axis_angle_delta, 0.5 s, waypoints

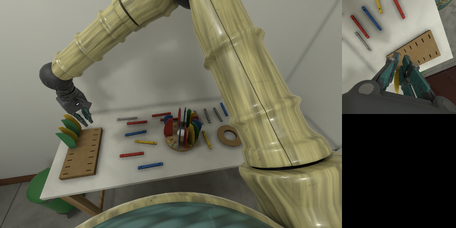R 660 223 218, 9 1 -100, -57 82 -4, 12. Base. Camera 128 -21 729, 66 -18 -73, -26 -97 0

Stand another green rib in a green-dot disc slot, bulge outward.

position: 0.3 8.2 -0.3; rotation: 0.01 0.00 1.00 35.0
